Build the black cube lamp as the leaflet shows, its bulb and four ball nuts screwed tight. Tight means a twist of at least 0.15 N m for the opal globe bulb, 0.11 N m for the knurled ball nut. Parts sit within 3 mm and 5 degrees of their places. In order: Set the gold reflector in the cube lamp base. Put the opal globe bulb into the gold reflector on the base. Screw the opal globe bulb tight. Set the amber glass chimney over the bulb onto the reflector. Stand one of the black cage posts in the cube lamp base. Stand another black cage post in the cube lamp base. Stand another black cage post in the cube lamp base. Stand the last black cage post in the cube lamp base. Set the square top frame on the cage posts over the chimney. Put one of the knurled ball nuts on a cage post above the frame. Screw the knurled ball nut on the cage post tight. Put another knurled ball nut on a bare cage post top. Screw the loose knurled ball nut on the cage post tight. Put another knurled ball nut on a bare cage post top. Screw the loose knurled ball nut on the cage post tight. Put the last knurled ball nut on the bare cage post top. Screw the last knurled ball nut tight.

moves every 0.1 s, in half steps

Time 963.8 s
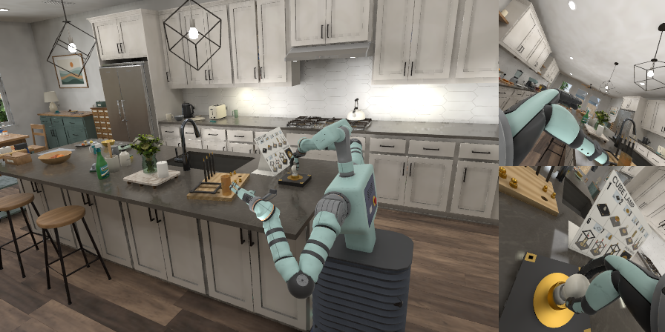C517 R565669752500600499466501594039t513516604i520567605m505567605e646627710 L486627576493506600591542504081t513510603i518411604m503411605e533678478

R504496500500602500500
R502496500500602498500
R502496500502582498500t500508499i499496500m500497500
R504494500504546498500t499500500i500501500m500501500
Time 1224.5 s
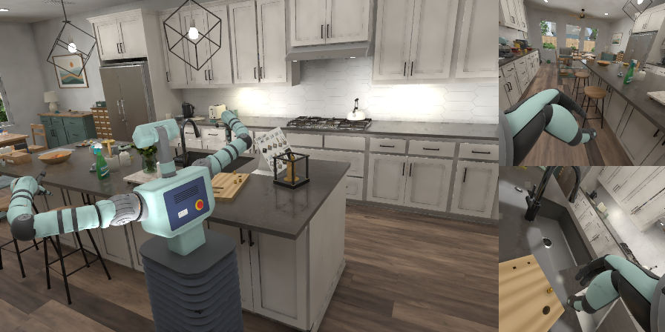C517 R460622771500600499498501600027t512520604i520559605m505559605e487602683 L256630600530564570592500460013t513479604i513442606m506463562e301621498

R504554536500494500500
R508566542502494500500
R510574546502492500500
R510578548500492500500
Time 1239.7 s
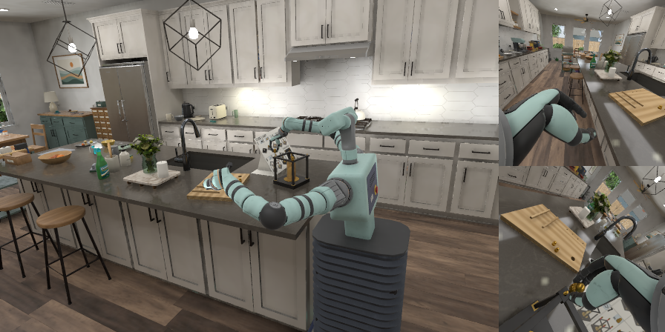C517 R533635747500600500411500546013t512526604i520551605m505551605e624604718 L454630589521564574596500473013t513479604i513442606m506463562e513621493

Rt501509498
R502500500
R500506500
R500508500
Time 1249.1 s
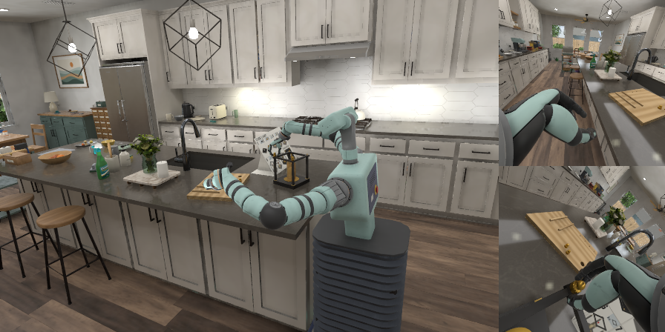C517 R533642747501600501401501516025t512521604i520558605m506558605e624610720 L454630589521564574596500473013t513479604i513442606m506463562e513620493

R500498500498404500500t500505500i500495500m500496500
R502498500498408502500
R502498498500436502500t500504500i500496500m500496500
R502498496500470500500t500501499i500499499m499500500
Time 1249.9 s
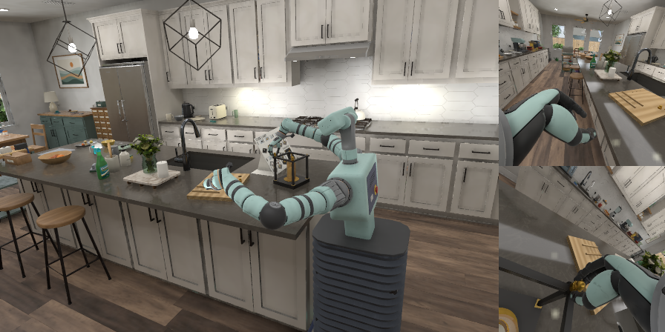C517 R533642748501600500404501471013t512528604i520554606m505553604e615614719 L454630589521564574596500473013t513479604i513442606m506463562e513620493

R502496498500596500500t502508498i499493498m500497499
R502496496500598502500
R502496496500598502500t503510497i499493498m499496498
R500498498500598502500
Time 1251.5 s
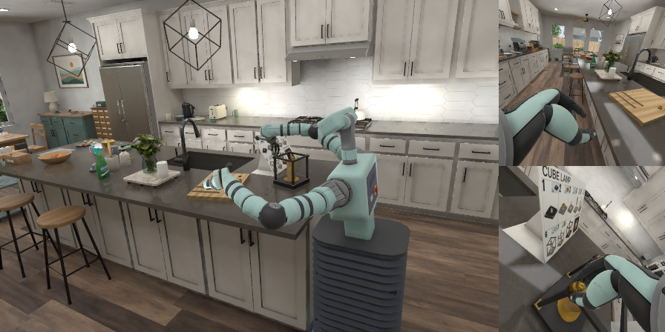C517 R533642747500600500558500581015t511526604i520554605m505552604e592599708 L454630588521564574596500473013t513479604i513442606m506463562e513620493

R504498502500446500500t501498500i500503500m500503500
R504498502500418500500t501497500m500503500
R504496500500404502500i500502500m500501500
R504496500500402502500t500498500
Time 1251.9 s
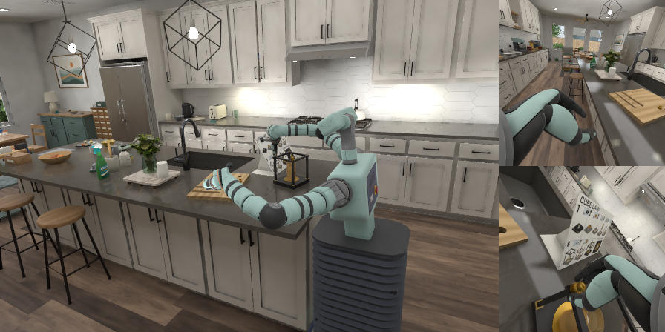C517 R533643747501600500508500600020t512523604i520557605m505555604e606602715 L454630589521564574596500473013t513479604i513442606m506463562e513620493

R504496500500402502500t500498500m500501501
R504496500500400500500m501502501e571516515
R504496500500400500500t501498500m501503501
R502496500500402502500
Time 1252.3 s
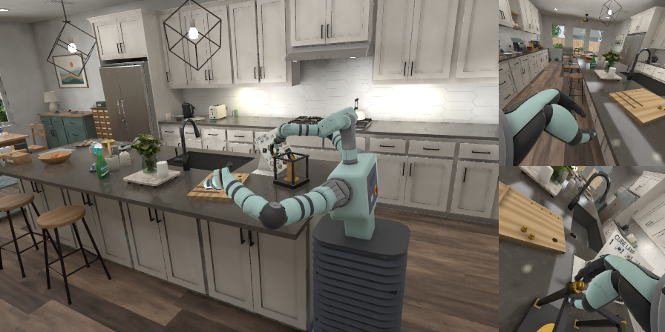C517 R533643747501600500438501579023t512522604i520558606m505557605e621606718 L454630589521564574596500473013t513479604i513442606m506463562e513621493

R504496500500402502500
R504496502498402502500
R502498502498402502500
R500498500500402502500t500502500i500496500m500498500
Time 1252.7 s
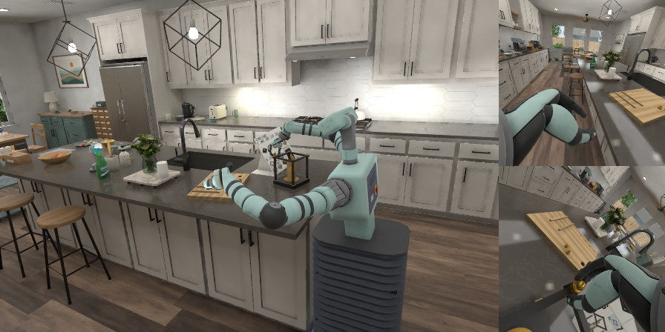C517 R533642748501600500401501516025t513521604i520558606m506558605e623611720 L454630589521564574596500473013t513479604i513442606m506463562e513621494

R500496500500404502500t500504500i500494500m500495500
R502498498498408500500t500504500
R502498496500436500500t500504500m500496500
R502498496500470500500t500499500m499500500
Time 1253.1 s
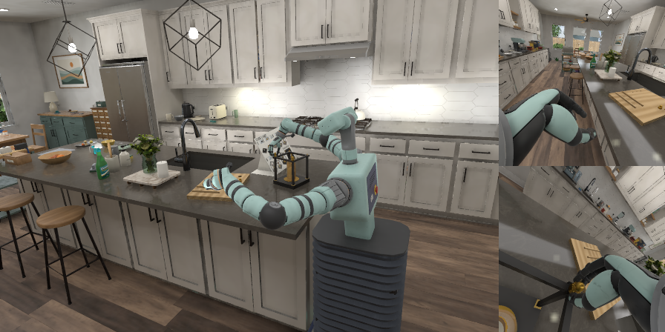C517 R533642748500600500411500455017t513524604i520553606m506553605e610615718 L453630589521564574596500473013t513479604i513442606m506463562e513621494

R504496498500500500500t500503499i499496499m500499499
R504496498500524500500t500507498i499495498m500498499
R504498498500556498500t500504499i499497499m500499499
R502496498500584498500t501504499i499496499m500498500
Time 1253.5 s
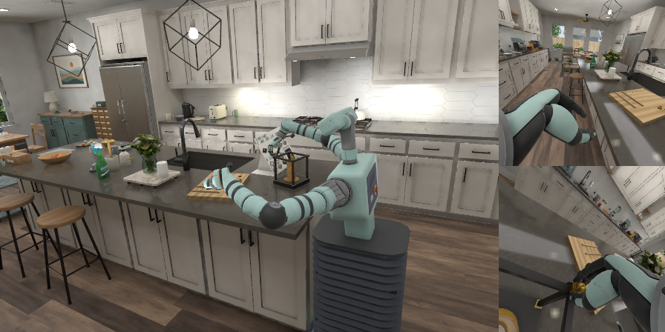C517 R533643748501600500404501471014t512525604i520552605m505552604e615615719 L454630589521564574596500473013t513479604i513442606m506463562e513620493

R502496498500594500500t502505499
R502496498500598502500t502506499i499495499m500498500
R502496496500598502500t503508498i499494498m500497499
R500498496500598502500t503509498
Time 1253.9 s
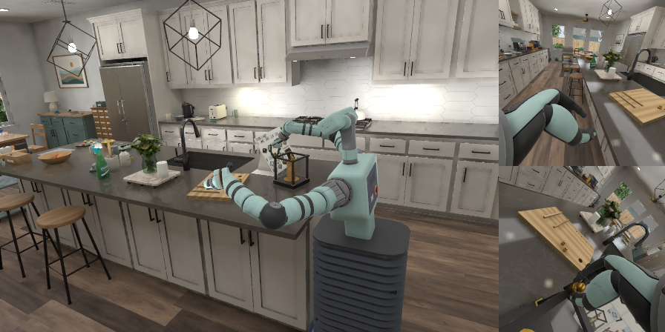C517 R533643747501600500409501542013t512526604i520552606m505551605e625609719 L454630589521564574596500473013t513479604i513442606m506463562e513621493

R500498498500598502500t503510497i499493497m500496498
R500496498502598500500i499493498
R502496500502598500500
R500496500502600500500
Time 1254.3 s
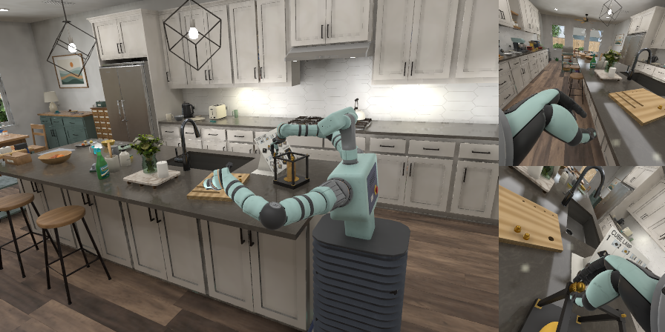C517 R533643747500600499461501592013t512526604i520551605m506551604e617605718 L454630589521564574596500473013t513479604i513442606m506463562e513621494

R500498500500600498500
R500498498500598498500
R502498498502598498500e406474460
R502496498502594498500t502507498i499495498m500498499
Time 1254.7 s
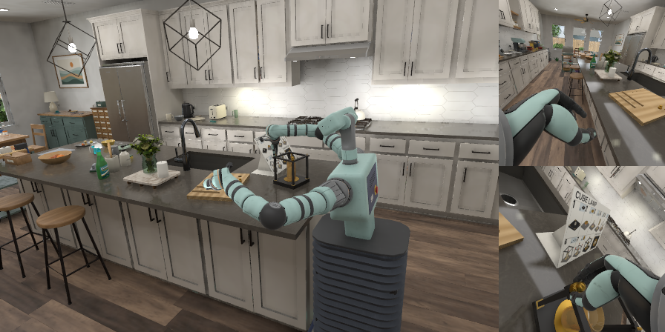C517 R533643747500600499534501594012t512526604i520551605m506551604e600601712 L454630589521564574596500473013t513479604i513442606m506463562e513621493

R502496500502566498500t501502500i500498500m500499500
R502496500502532498500t500499500i500501500m500501500
R504496500502512500500t500499500i500501500m500501500
Rt500498500i500502500m500502500
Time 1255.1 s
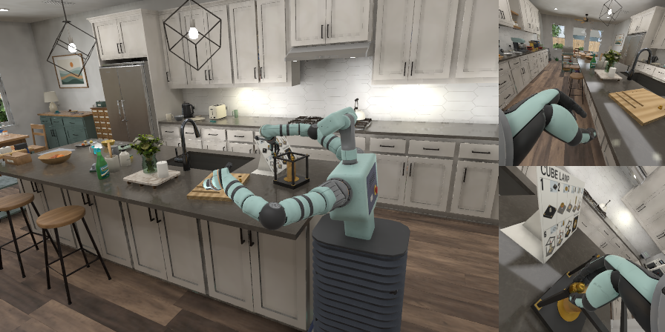C517 R533642747500600500561500579016t512524604i521552606m506552604e591599707 L453630589521564574596500473013t513479604i513442606m506463562e513620493

R504496498500500500500t500498500i500503500m500502500
Rt501497500i500503500m500503500
Rt501498500i500505500m500503500
R502498500500498500500m500503501
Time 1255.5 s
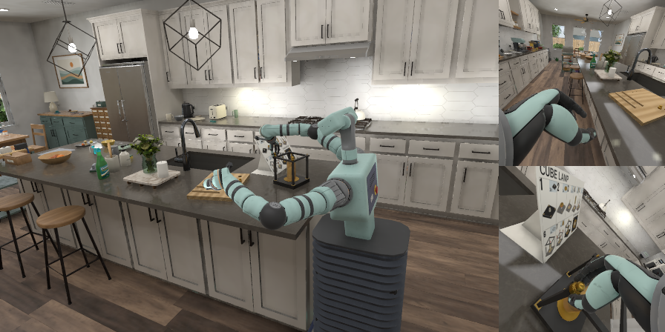C517 R533642747500600500561500579021t512522604i521556606m506555604e591599707 L454630589521564574596500473013t513479604i513442606m506463562e513620493

R504498500500490500500m500503501
R506498500500474500500
R504498500500442500500t500499501i499500500
R504498500500414500500
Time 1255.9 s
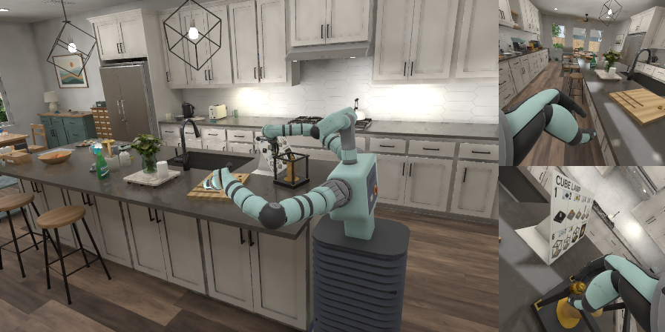C517 R533643747501600500541499591025t512521604i520559606m506558605e597600711 L453630589521564574596500473013t513479604i513442606m506463562e513620493

R504496500500402502500
R504496500500400502500
R504496500500400500500
R504496500500400500500
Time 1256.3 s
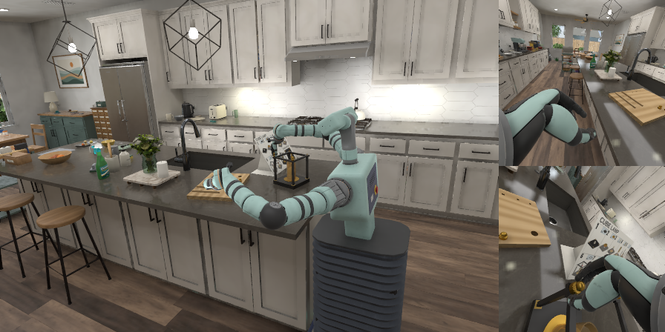C517 R533642747501600500469500595025t512520605i520558606m506558605e615605718 L454630589521564574596500473013t513479604i513442606m506463562e513621493

R502496500498398502500
R502496500498398502500
R504498500500400502500
R504498500500400502500
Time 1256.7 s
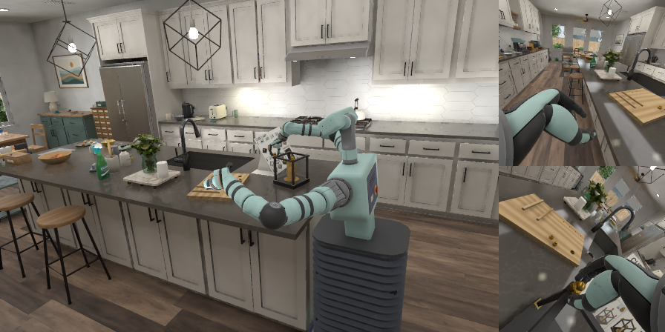C517 R533643747501600501412501547025t512521605i520558606m506558605e625609719 L454630589521564574596500473013t513479604i513442606m506463562e513621493

R502496502498398502500
R500498502498398500500t500504500i500496500m500497500
R500498500500400500500t500506500i500494500m500495500
R500498498500406502500i500494500m500495500
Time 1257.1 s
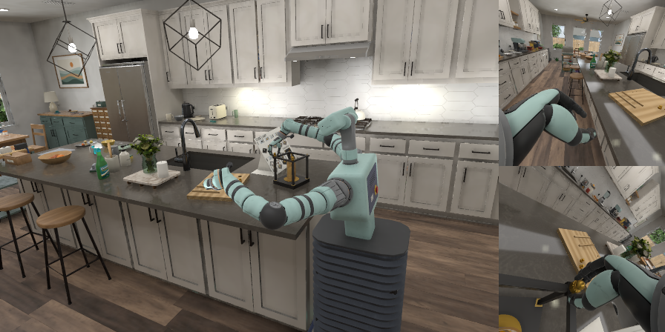C517 R533642748501600501404501473020t512523605i520556606m506555605e615615720 L454630589521564574596500473013t513479604i513442606m506463562e513621494

R502498496498434502500t501505499i500497499m500498499
R502498494500470500500t501509497i500495498m499497498
R504498496500500498500t501511496i499494498m499496498
R504496498500524498500t501511497
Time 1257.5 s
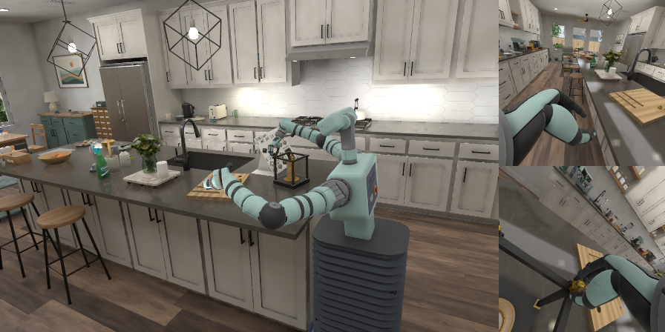C517 R533643748500600500415500447013t513527604i520554605m505552604e606616718 L454630589521564574596500473013t513479604i513442606m506463562e513620493

R504496498500556500500t501510497i499493498
R504496498500584500500i499492498
R504496498500594500500m500497499
R502496496500598502500
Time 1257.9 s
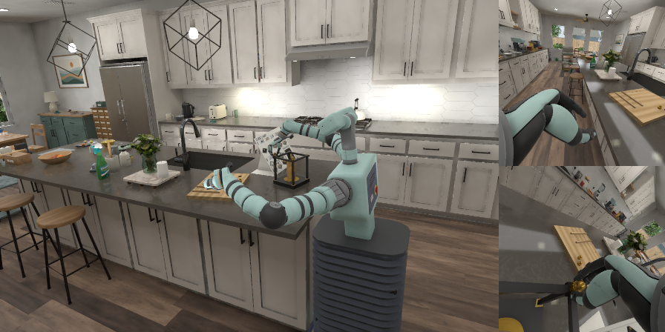C517 R533643748501600500400501499012t511528604i520554605m505551604e621614720 L454630589521564574596500473013t513479604i513442606m506463562e513620493

R500496496500598502500
R500496496500598502500
R500496498500598502500
R500496498500598502500
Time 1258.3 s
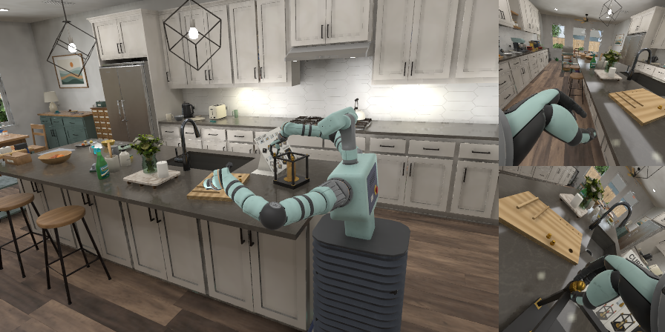C517 R533643747501600500425501566012t511528604i520553605m505551604e624609719 L454630589521564574596500473013t513479604i513442606m506463562e513621494

R500496498500598500500
R500496498500600500500t503508498
R500496500502600500500
R502498500502600498500
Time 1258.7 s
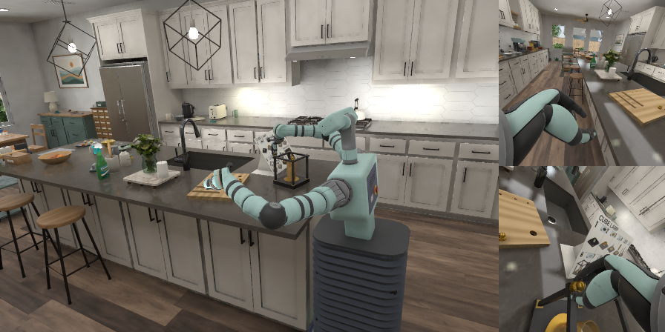C517 R533643747499600499490501599012t511527604i520553605m505551604e611605717 L454630589521564574596500473013t513479604i513442606m506463562e513621494

R502498498500598498500i499495499m501499500e404470464
R500496500500592498500t503506499i499496499m500499500
R502496500502564498500t501502500i500499500m500499500
R502496500502532498500t500499500i500501500m499500500
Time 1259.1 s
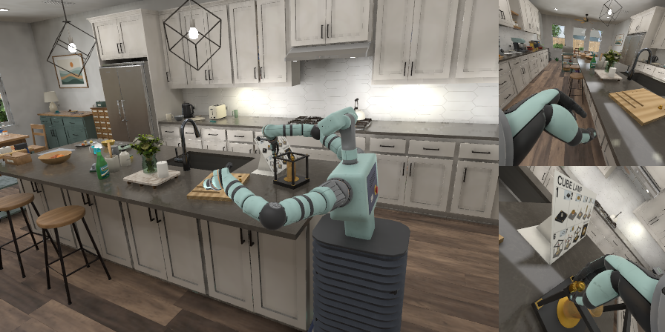C517 R533642747500600499550501587013t511526605i520553606m505551604e595600710 L453630588521564574596500473013t513479604i513442606m506463562e513620494

R504496500502502500500m500501500
R504498500502478500500t500498500i500502500m500502500
R504498500500446500500t500498500i500503500m500503500
R504498500500416500500t500496500i500504500m500505500
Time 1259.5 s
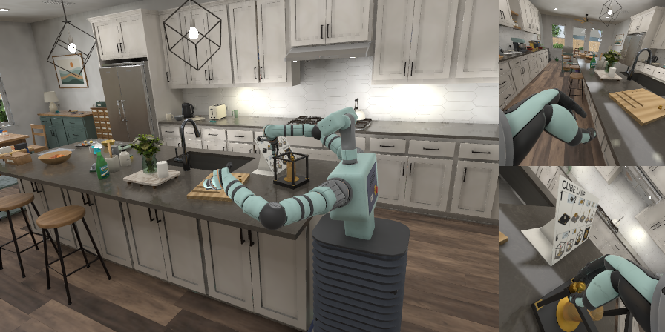C517 R533643747500600500535500594018t511524605i520555606m505553604e599601712 L454630589521564574596500473013t513479604i513442606m506463562e513620493

R504496500500404500500
R504496500500402500500t501497500m500502500
R504496500500402502500
R504496500500402502500t501499500m501501501
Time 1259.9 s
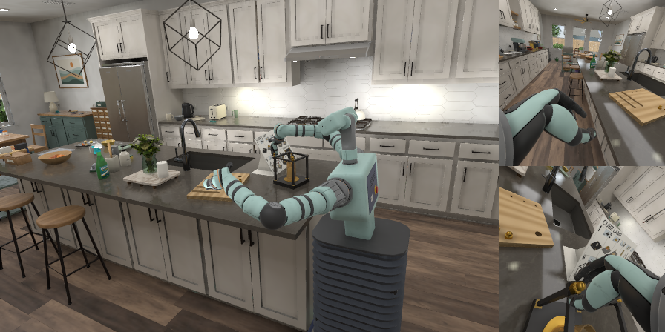C517 R533643747501600500464500593024t512521605i520558606m505557604e616606718 L454630589521564574596500473013t513479604i513442606m506463562e513620493

R504496500500402502500t501500500
R502496500500402502500
R502496500498402500500
R502496502498402500500
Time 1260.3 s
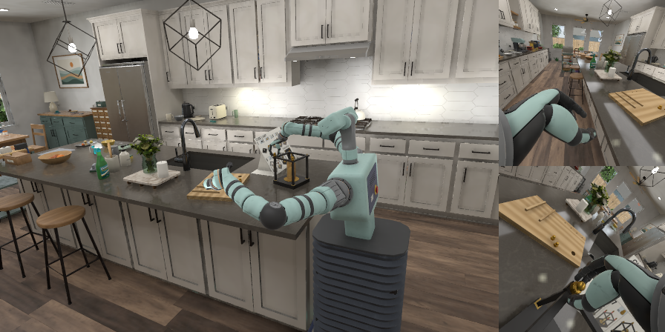C517 R533642747501600501410501544025t512521605i520558606m506558605e624610720 L454630589521564574596500473013t513479604i513442606m506463562e513621493

R502498502498402502500
R502498500498402502500t500503500i500496500m500497500
R502498500500402502500t500506500i500494500m500495500
R500498498500408502500m500495500
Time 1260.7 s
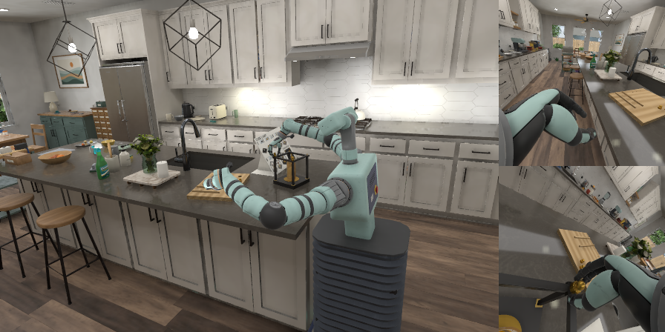C517 R533642748500600500404500472020t512523605i521556606m506555605e615616720 L454630589521564574596500473013t513479604i513442606m506463562e513621494

R500498496500436500500t500504499i499497499m500498499
R502498496500470498500t501506498i499497499m500498499
R504496496500500498500t501510497i499495498m499496498
R504496498500524500500t501510497
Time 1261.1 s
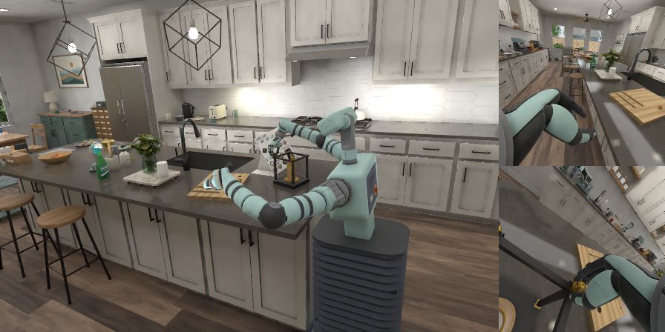C517 R533643748500600500415500447014t513527604i520553605m505553605e605617717 L453630589521564574596500473013t513479604i513442606m506463562e513620493

R504496498500556500500t501510497i499494498m500495498
R504496498500584500500
R504496498500596500500
R502496496500598502500
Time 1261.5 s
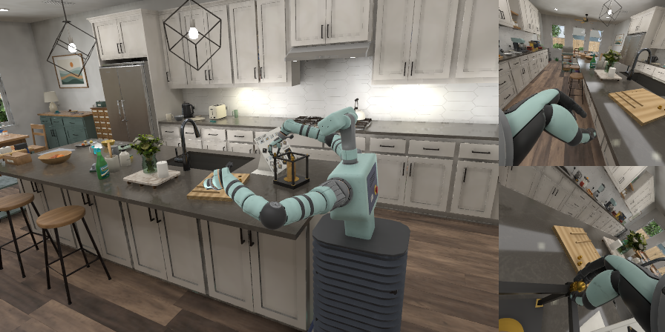C517 R533643748501600500400501499013t512527604i520553605m505553604e621615720 L454630589521564574596500473013t513479604i513442606m506463562e513620493

R500496496500598502500
R500496498500596502500
R500496498500596502500
R500496498500598500500
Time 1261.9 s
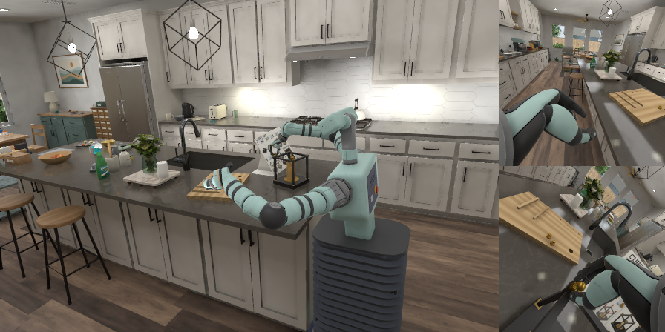C517 R533643747500600499425501566013t512527604i520553605m506552604e624610719 L454630589521564574596500473013t513479604i513442606m506463562e513621494

R500496498500600500500
R502496498502600500500
R502496500502600500500
R500496500500598498500
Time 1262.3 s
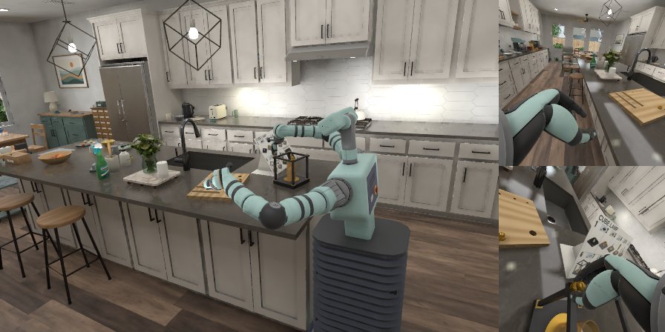C517 R533643747499600499490501600013t512527604i520552605m506552604e611606717 L454630589521564574596500473013t513479604i513442606m506463562e513620494

R500496498500598498500e406474464
R502496498502594498500t502507498i499496499m500497499
R502494500502564498500t501502500i500499500m500499500
R502494500502532498500t500499500i500501500m500501500
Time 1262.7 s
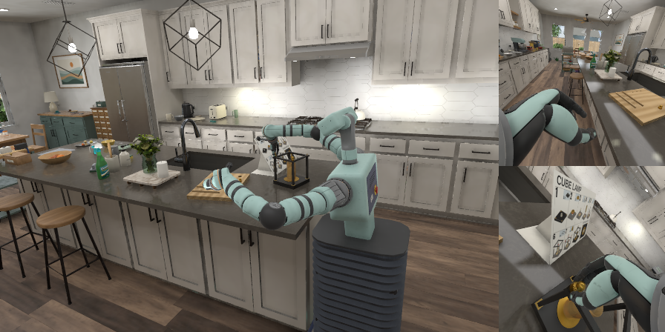C517 R533643747500600500551500586013t512527604i520553605m506553605e595601710 L453630589521564574596500473013t513479604i513442606m506463562e513620493

Rt500499500i500501500m500501500
Rt500499500i500502500m500502500
Rt500498500i500503500m500503500
Rt500498500i500503500
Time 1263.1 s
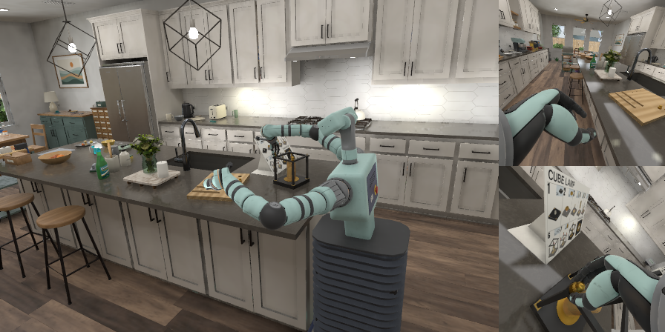C517 R533642747500600500555500584018t511525604i520555605m506555605e593601709 L454630589521564574596500473013t513479604i513442606m506463562e513620493

hold
Rt501498500m500501500
R502498498500490500500t501498500i500501500m500501500
R504498498500474500500t501498500
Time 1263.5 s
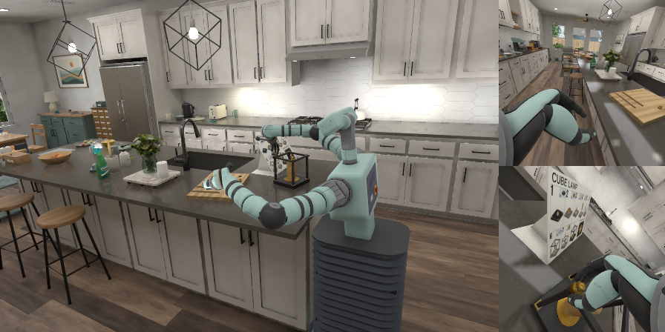C517 R533642747501600500550499587023t512522604i520557605m506557605e594601709 L453630589521564574596500473013t513479604i513442606m506463562e513620493

R504498500500444502500m500501500
R504498500500418502500
R506496500500404500500
R506496500500402500500t500499500
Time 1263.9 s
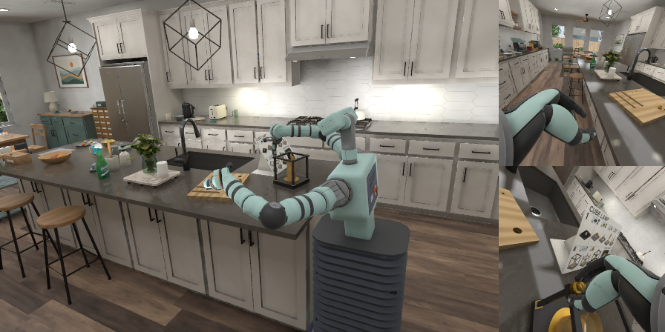C517 R533643747501600500491500600024t512521604i520558605m506558605e608605716 L454630589521564574596500473013t513479604i513442606m506463562e513620493

R504496500500402502500
R502498500500402502500
R502496500500402500500
R502496500500402500500
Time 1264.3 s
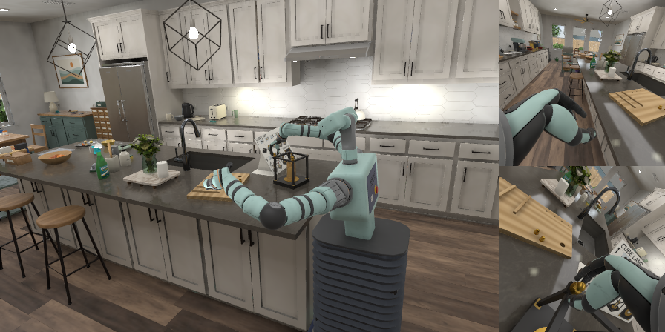C517 R533642747501600501426501567025t512521604i520558605m506558605e622610719 L454630589521564574596500473013t513479604i513442606m506463562e513621493

R504496502498402502500
R504498502498402502500
R502498500498402502500
R500498500500402500500t500502500i500498500m500498500
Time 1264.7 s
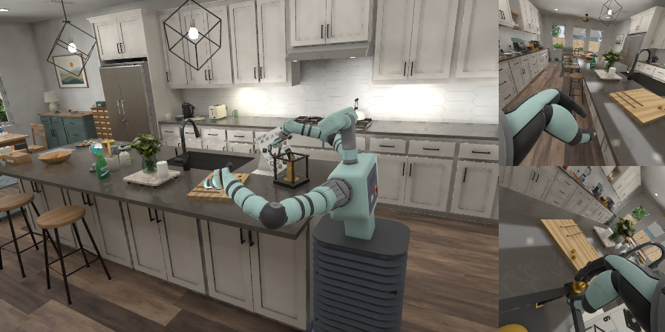C517 R533642748501600500400501500025t512521604i520558605m506558605e622615720 L454630589521564574596500473013t513479604i513442606m506463562e513621493

R500498500500402500500t500504500i500496500m500496500
R500498498500408500500i500495500
R500496496500438502500t500504500m500496500
R502498496500470500500t500499500i499500500m500501500
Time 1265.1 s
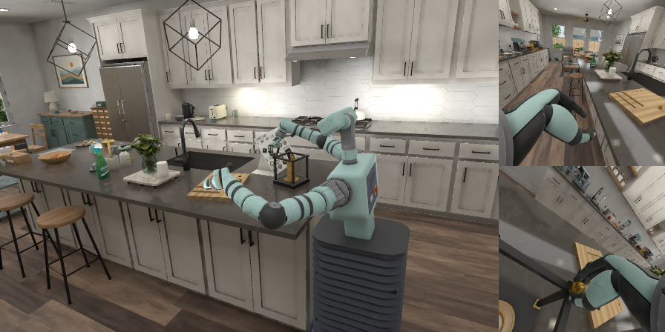C517 R533643748499600500415499447016t512524604i520553605m506553605e606617718 L453630589521564574596500473013t513479604i513442606m506463562e513620494

R504498496500500498500t501503499i499498499m500499499
R504496498500524498500t501508498i499496499m500497499
R504496500500556500500t501512497i499494498m499494498
R504496498500584500500t501508498i499495499m499496499
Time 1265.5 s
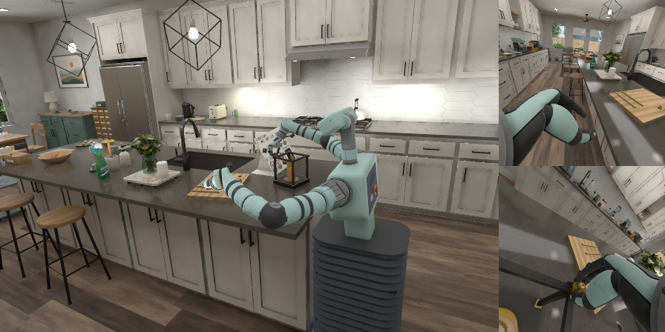C517 R533643748501600500404501472014t512527604i520552605m505553604e612618719 L454630589521564574596500473013t513479604i513442606m506463562e513620493

R504496498500596500500t501509498i499495499m500496499
R502496498500598502500m500495499
R502496496500598502500t501510497i499494498
R500496496500596502500t502510497m500494498
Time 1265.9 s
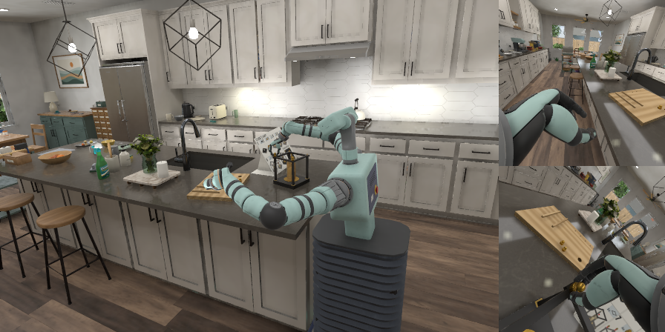C517 R533643747501600500410501544013t512527604i519552605m505553605e624613720 L454630589521564574596500473013t513479604i513442606m506463562e513621493

R500498498500596502500
R502498498500598500500
R502498498500598500500
R500498500502598500500
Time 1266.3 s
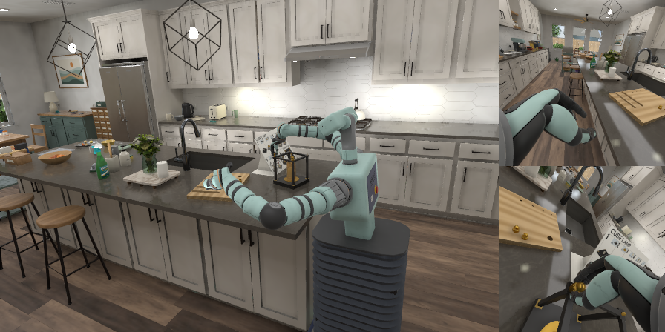C517 R533643747500600499463501593013t512526604i519551605m506552605e618609719 L454630589521564574596500473013t513479604i513442606m506463562e513621494

R500498500502598498500
R500498498500598498500
R502498498500598498500e410470464 Le498502502
R502498498500592498500t501508498i500496499m499496498
